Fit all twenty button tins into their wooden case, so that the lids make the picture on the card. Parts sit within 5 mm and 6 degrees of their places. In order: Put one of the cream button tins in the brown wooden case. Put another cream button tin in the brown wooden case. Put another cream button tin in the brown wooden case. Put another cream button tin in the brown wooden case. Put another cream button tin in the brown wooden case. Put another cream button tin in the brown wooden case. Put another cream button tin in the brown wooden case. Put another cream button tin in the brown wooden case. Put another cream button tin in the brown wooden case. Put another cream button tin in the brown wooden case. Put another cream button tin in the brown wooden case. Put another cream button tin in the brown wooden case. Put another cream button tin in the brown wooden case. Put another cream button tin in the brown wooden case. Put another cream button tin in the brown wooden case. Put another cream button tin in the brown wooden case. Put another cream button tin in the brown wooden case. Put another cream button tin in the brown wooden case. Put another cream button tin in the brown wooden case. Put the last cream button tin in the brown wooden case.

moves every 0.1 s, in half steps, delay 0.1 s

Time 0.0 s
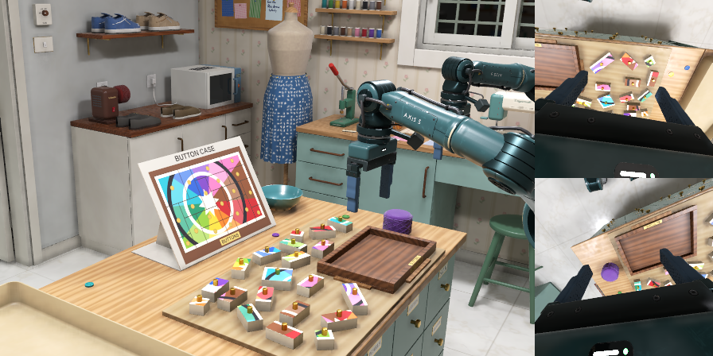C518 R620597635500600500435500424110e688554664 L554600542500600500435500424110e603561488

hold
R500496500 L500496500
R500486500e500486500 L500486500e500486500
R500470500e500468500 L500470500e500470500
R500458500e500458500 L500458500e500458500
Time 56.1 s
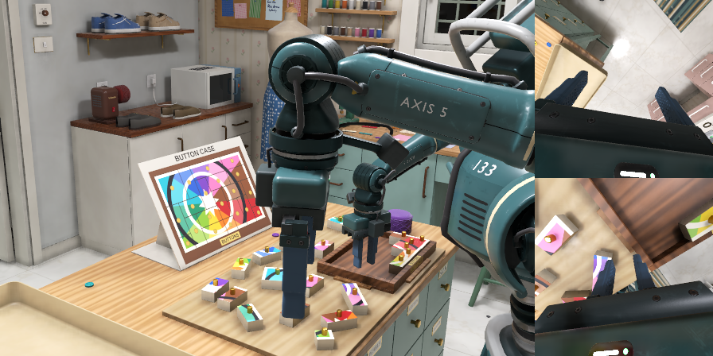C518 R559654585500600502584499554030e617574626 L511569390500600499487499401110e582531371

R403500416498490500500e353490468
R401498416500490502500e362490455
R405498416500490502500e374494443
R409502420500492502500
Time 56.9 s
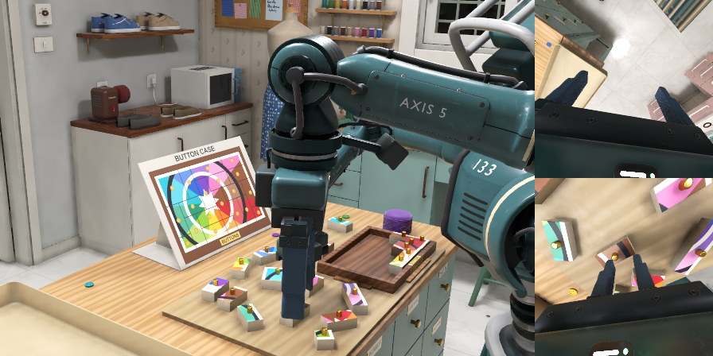C518 R523655551501600501577499563030e564572606 L511569390500600499487499401110e582531371

hold
hold
hold
R500512500
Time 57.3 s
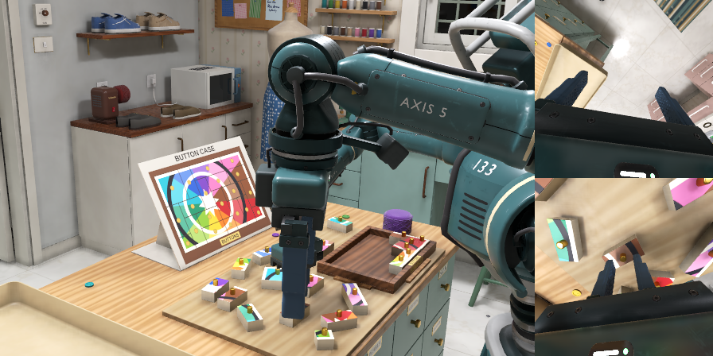C518 R520658549500600500577500564030e562574605 L511569390500600500487500401110e582531371

R500526500500502502500
R500530500
R500526500500500502470
R500516500
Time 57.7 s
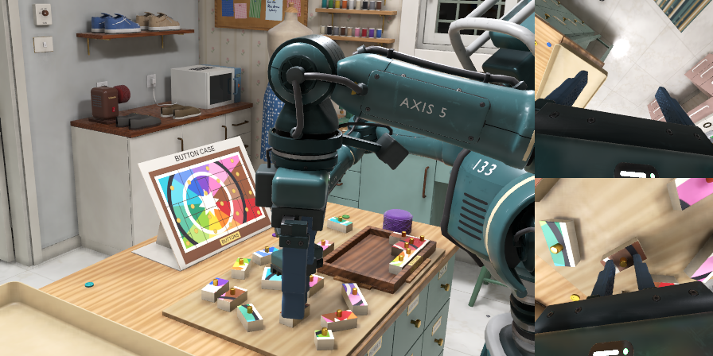C518 R520662549499600500578501563030e562576604 L511569390500600500487500401110e582531371

hold
hold
hold
hold
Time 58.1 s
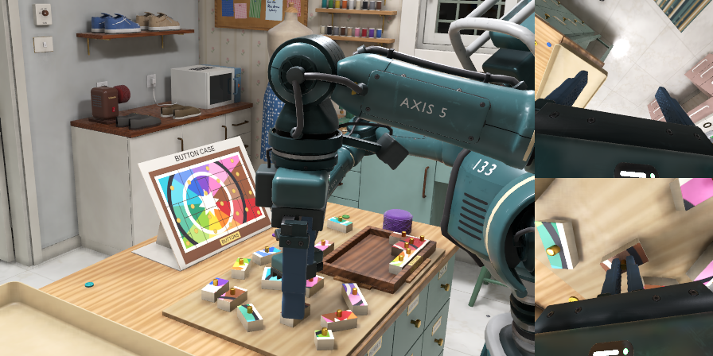C518 R520664549499600500577501563010e562577604 L511569390500600500487500401110e582531371

R500496500
R500476500
R502452502e506470508
R511432514
R525426531500500498500
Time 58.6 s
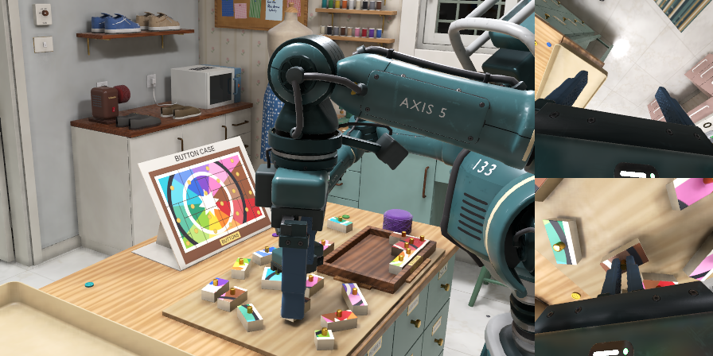C518 R520659549498600500577501563010e562574605 L511569390500600500487500401110e582531371

R546444560
R565470587
R576488601500498498500
R578498603
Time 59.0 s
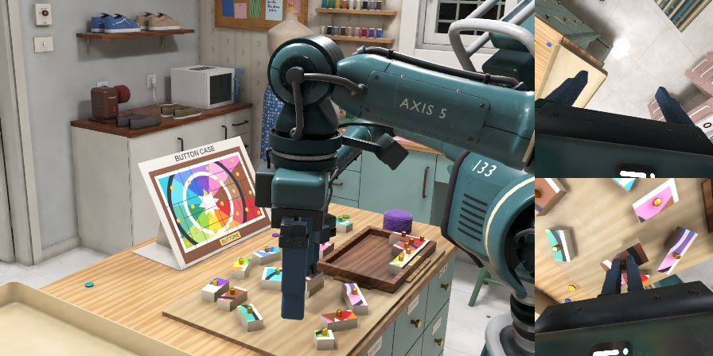C518 R529647562499600500577501563010e577569616 L511569390500600500487500401110e582531371

R576502603
R576502603
R578502603500498498500
R578500603
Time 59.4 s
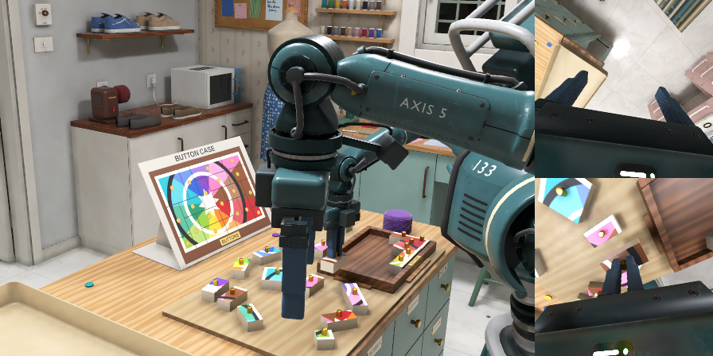C518 R545646584499600501577500564010e606572625 L511569390500600500487500401110e582531371

R576500603
R576502605500498500500e619526476
R576502605
R576502603
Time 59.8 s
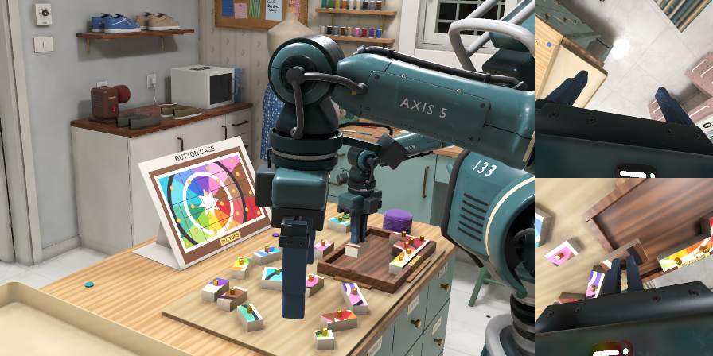C518 R560646604500600501576499565010e634577623 L511569390500600500487500401110e582531371

R576502603502498498500
R574502603e559512470
R570508599e547514474
R563518588502500500500e531510481
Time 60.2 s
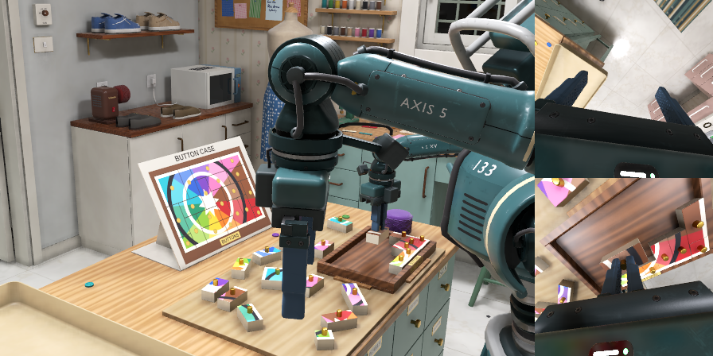C518 R579647630501600501575498566010e651580616 L511569390500600500487500401110e582531371

R544526562
R523530535
R507520514
R502506504
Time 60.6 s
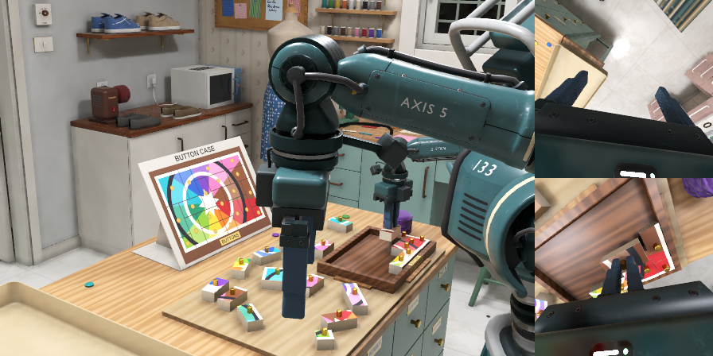C518 R589652644501600502575498566010e655581614 L511569390500600500487500401110e582531371

hold
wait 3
R498500498
hold
hold
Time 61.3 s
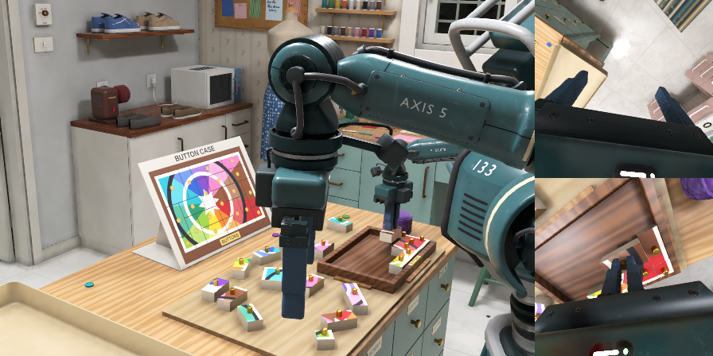C518 R589652644501600502575498566010e655581614 L511569390500600500487500401110e582531371

hold
R498514500500500502500
R498530500502500504500
R502536500
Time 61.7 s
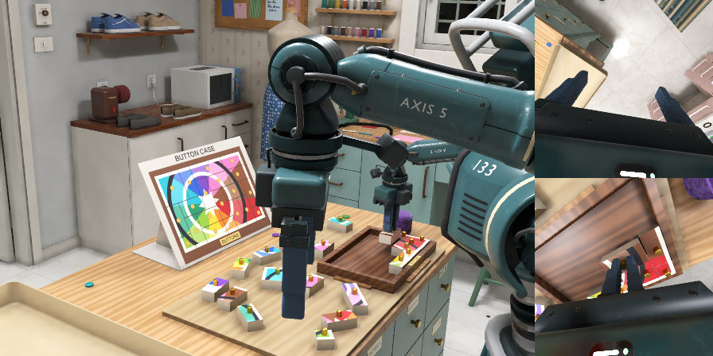C518 R588654644500600502575498566010e655581614 L511569390500600500487500401110e582531371

R506534500
R506524500
R502514500500500500511
hold
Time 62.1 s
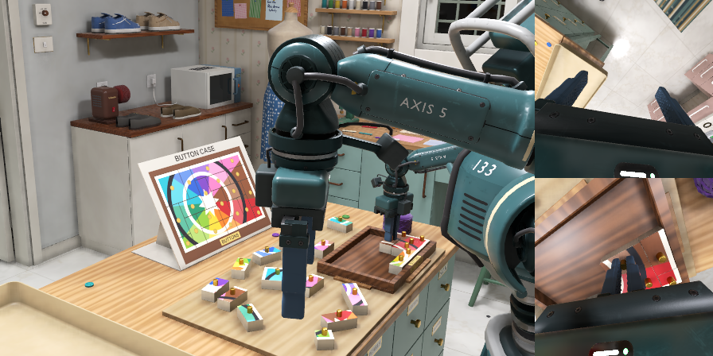C518 R589660644500600503575499566010e655581614 L511569390500600500487500401110e582531371

hold
hold
R502498500500500500509
R500480498e508506494
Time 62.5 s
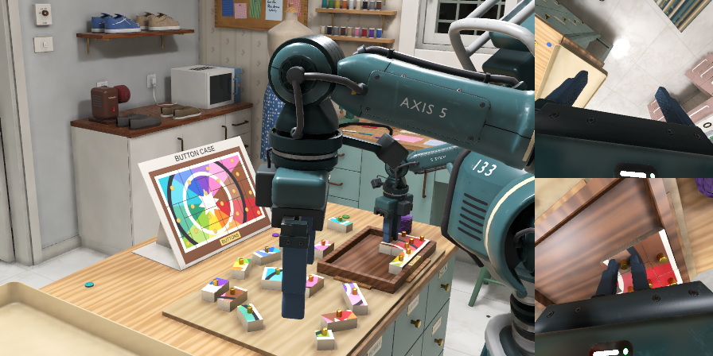C518 R589661644500600503575499566026e654581614 L511569390500600500487500401110e582531371

R496464490e512502492
R481464461e506498496
R467474429500498498500e498498502
R454484404500496498500e486498509
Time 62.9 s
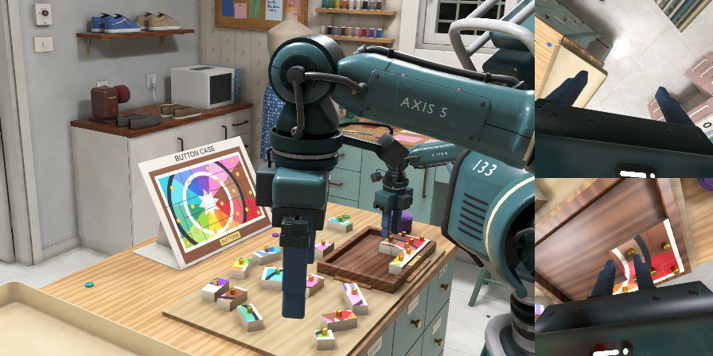C518 R587655639500600503575498566030e656581613 L511569390500600500487499401110e582531371

R448494388498496500500e471496517
R447498380498496500500e457492524
R449500380498494498500e443494530
R446500382498494500500
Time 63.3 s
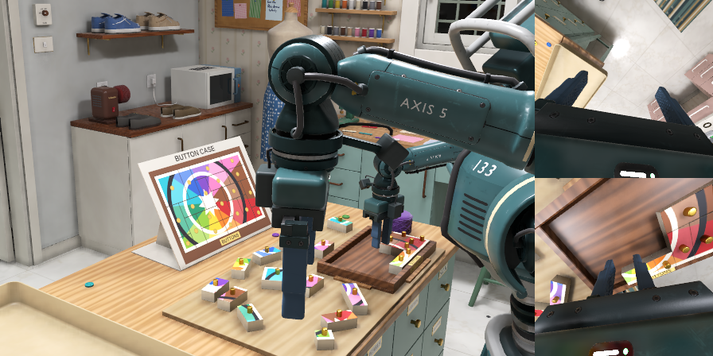C518 R576653614500600503573498568030e650580617 L511569390500600500487500401110e582531371

R446500384498494500500
R446500382
R444498382500494500500
R446500382500494500500
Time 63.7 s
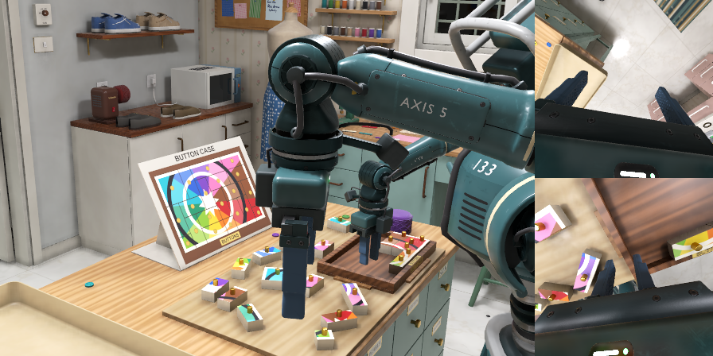C518 R564653589499600502570499571030e629576624 L511569390500600499487499401110e582531371

R446500382498494500500
R444498382498496500500
R442500384500496500500
R446504390500496500500
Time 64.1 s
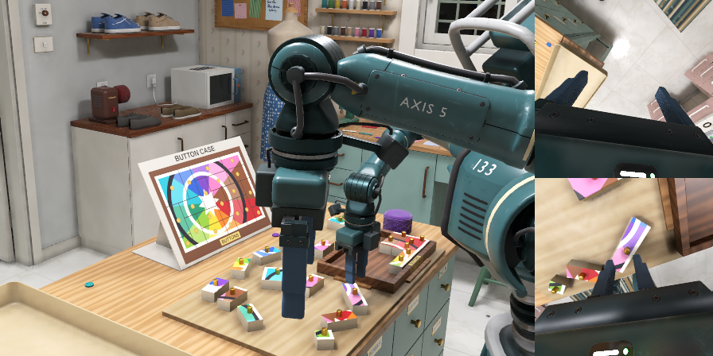C518 R553654562500600501567499574030e595572623 L511569390500600499487499401110e582531371

R452506400
R465514427
R478520457
R491516482
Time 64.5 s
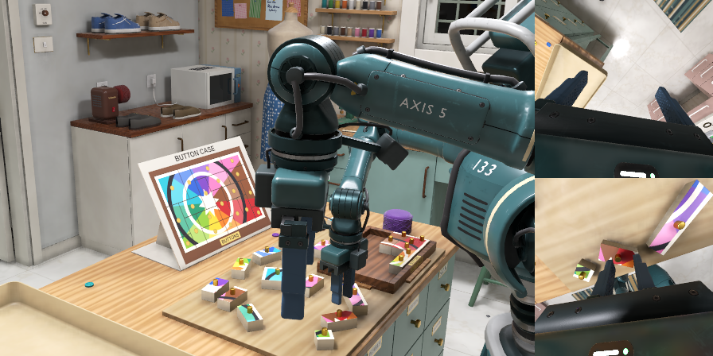C518 R544656543500600501566499575030e569573610 L511569390500600499487499401110e582531371

R496506496
hold
hold
hold
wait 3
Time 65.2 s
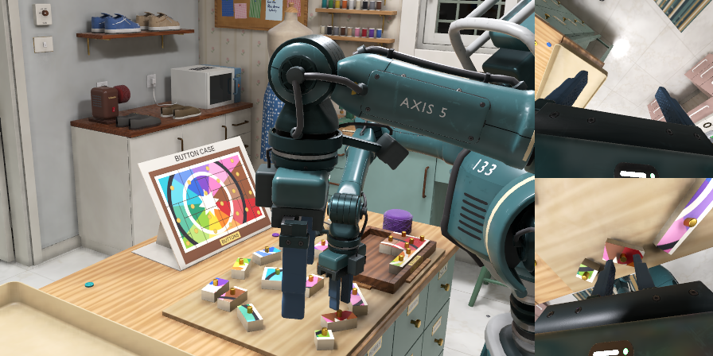C518 R543657542499600500566500575030e566575608 L511569390500600500487500401110e582531371

R500500502
hold
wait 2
R502512498500498500500
R502524498
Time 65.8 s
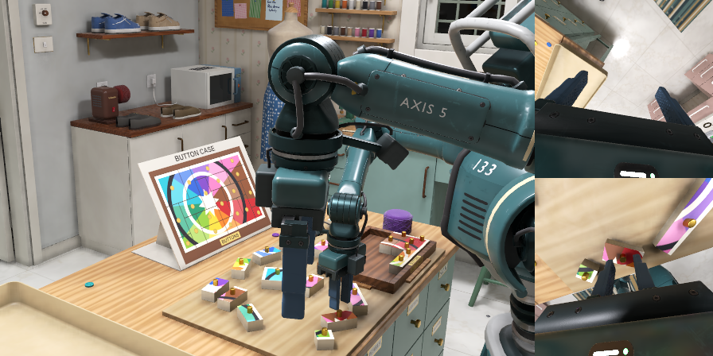C518 R543657542499600500566500575030e567575609 L511569390500600500487500401110e582531371

R500530498
R498526500500500502470
R500516500e496500498
Re498496500
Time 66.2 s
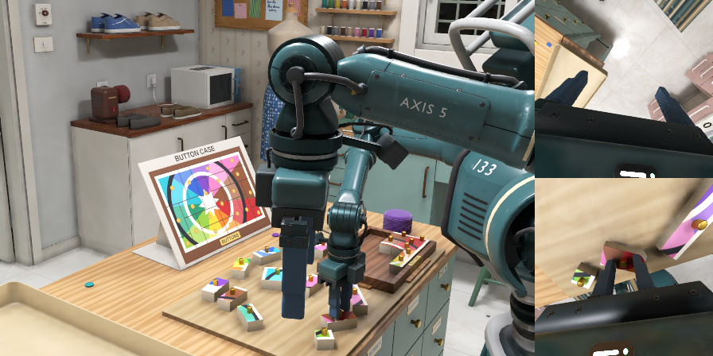C518 R543663542499600500565500576025e566578608 L511569390500600500487500401110e582531371

hold
hold
hold
R500496498
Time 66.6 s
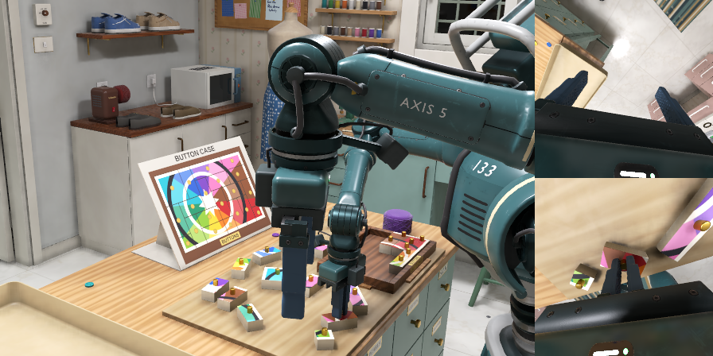C518 R543663542499600500565501576010e565577607 L511569390500600500487500401110e582531371

R500478498
R502456502
R507436514498502500500
R515428531498506500500
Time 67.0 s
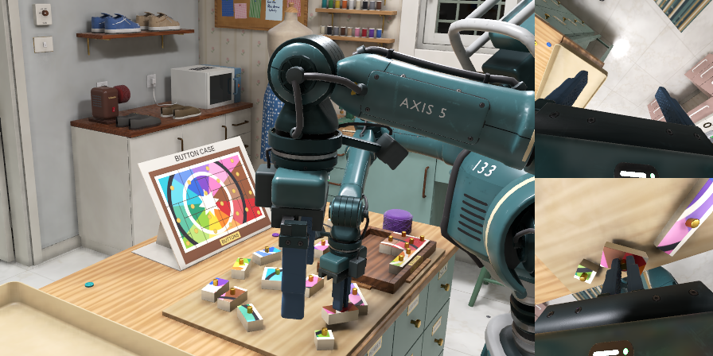C518 R544657542499600500565501576010e566575608 L511569390500600500487500401110e582531371

R532444561500512498500e578472549
R545466590500522498500e614482560
R552486606500530500500
R556498610500534500500
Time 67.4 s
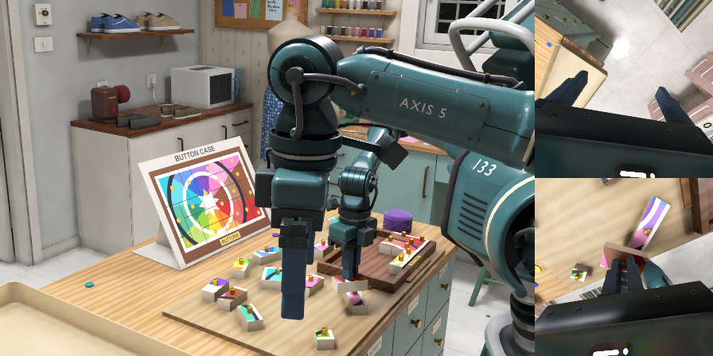C518 R551646558499600500574501567010e583569619 L511569390500600500486500401110e582531371

R556502610502538498500
R554502610502542498500
R554502612502542500500
R554502612500542500500e643526477
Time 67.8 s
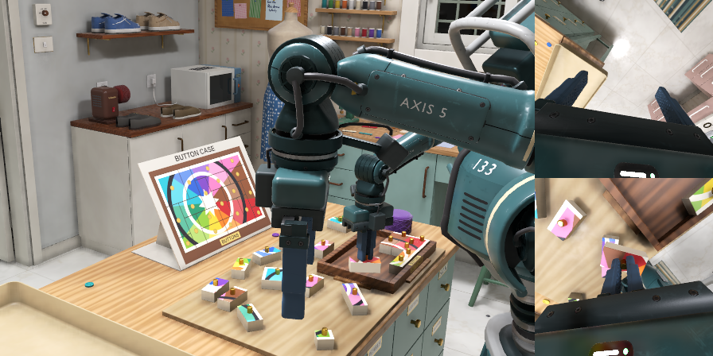C518 R562646582499600501590501543010e617573626 L511569390500600500487500401110e582531371

R554500612500542498500e625526469
R552500612502542498500e601526464
R552502612502538500500
R552504610502534500500
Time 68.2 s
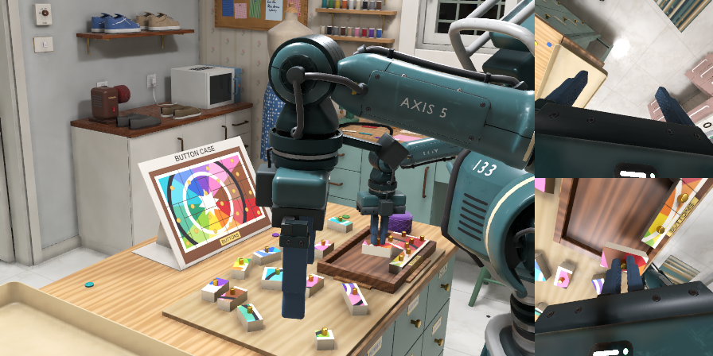C518 R574646607500600501599500513010e645579619 L511569390500600500487500401110e582531371

R550510604500528500500e547510472
R544518594500522498500e531508481
R530526565502512498500
R515528535
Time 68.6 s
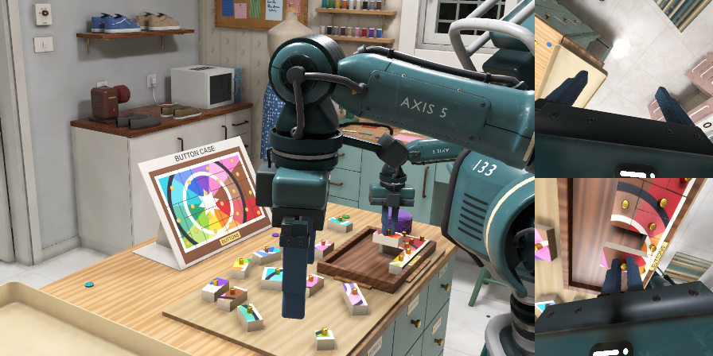C518 R584649628501600501600499494010e656581613 L511569390500600500487500401110e582531371

R505518514502500500500
hold
hold
hold
hold
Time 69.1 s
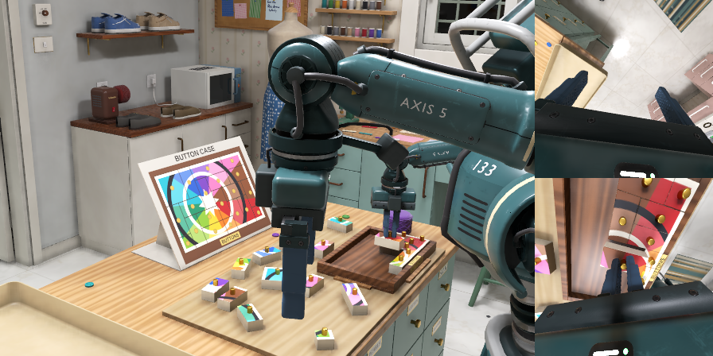C518 R586652631501600502600499493010e657581613 L511569390500600500487500401110e582531371

hold
R498500498
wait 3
R498516500502500500500
R498532500
